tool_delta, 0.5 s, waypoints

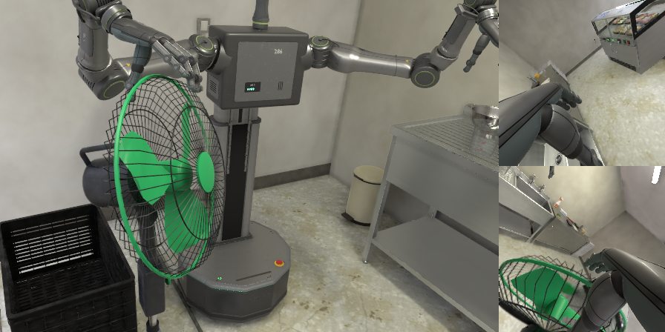R -162 249 839, 21 93 -32, 94 -28 -21, 114, tips 18 -22 142, 25 132 144, 5 133 145, -15 133 140, -33 131 117. L 774 234 1286, 0 100 0, -42 0 91, 114, tips 18 13 147, 25 -124 148, 5 -124 149, -15 -125 145, -33 -123 122. Camera 1567, 4 44 90, 100 -8 0

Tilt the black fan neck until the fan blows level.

R500500539500500500500t500502501i500500500m500500500r500500500l500501500 L500500500500500500500
